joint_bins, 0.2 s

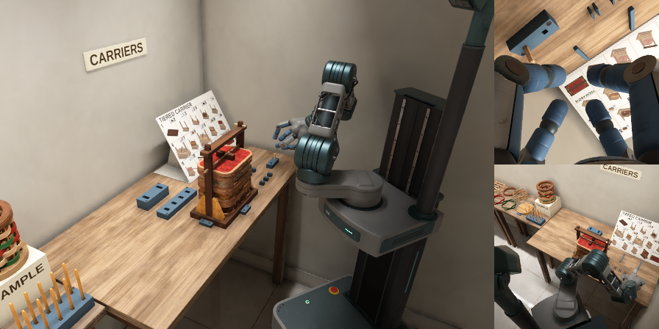R joints 26 119 30 115 -55 26 -72, 89 -467 941, 47 -58 -67, 52 -43 74, 36, tips 0 -28 157, 28 0 157, 0 27 158, -27 0 157. Torso joints 583. Base. Camera 899 775 1646, -41 -77 -49, -89 45 2

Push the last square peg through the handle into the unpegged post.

130 128 157 107 122 120 72 57 128 128 128 128 128 128 128 128 128 128 128 128 128 128 128 128
